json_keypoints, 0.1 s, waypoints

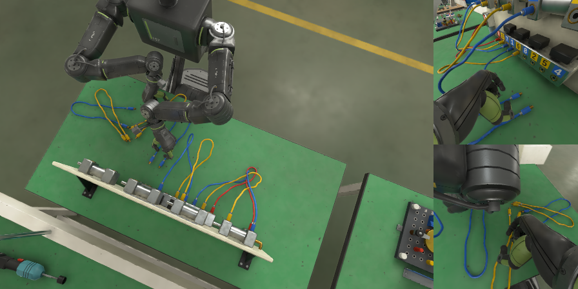R 334 61 946, 9 46 -88, 80 -56 -21, 14, tips 17 26 107, 18 68 108, 6 44 74, -10 41 66, -21 39 59. L 519 142 914, 45 -15 -88, -25 -97 4, 15, tips 17 -26 106, 17 -68 107, 6 -44 74, -10 -40 66, -22 -39 60. Base. Camera 653 462 2110, -22 -9 -97, -39 92 0
{"right": {"points": [323.9, 5.5, 1052.3, 320.6, 70.4, 950.0, 348.0, 51.2, 942.7], "thumb": [17.2, 26.3, 106.9], "index": [17.5, 67.6, 107.7], "middle": [6.1, 43.6, 74.4], "ring": [-9.7, 40.5, 65.8], "little": [-21.4, 38.6, 59.3]}, "left": {"points": [465.7, 160.1, 1020.0, 515.0, 124.8, 915.0, 523.6, 158.3, 913.5], "thumb": [16.8, -26.0, 106.0], "index": [17.3, -67.7, 107.5], "middle": [6.3, -43.7, 74.0], "ring": [-10.1, -40.0, 66.0], "little": [-21.6, -38.7, 59.7]}, "base": [0.0, 0.0, 0.000]}

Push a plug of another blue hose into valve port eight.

{"right": {"points": [350.6, -70.8, 1064.2, 356.9, 1.1, 966.7, 378.2, -25.1, 955.3], "thumb": [17.2, 26.3, 106.8], "middle": [6.0, 43.6, 74.6], "ring": [-9.8, 40.4, 65.8], "little": [-21.2, 38.7, 59.4]}, "left": {"points": [469.3, 154.1, 976.9, 521.8, 120.6, 872.8, 531.4, 154.0, 872.7], "thumb": [16.7, -26.1, 106.0], "index": [17.3, -69.1, 107.5], "middle": [6.3, -43.7, 73.3], "ring": [-10.1, -40.1, 65.8], "little": [-20.9, -39.7, 58.6]}, "base": [0.3, 0.0, -0.001]}
